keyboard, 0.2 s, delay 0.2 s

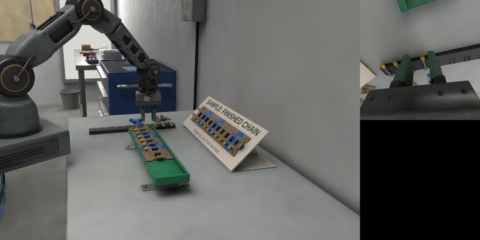R -121 391 1312, -1 100 -1, -97 -1 -23, 30. Base. Camera 459, 1 29 96, 100 -2 0

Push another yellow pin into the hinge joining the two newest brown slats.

> f3 w1
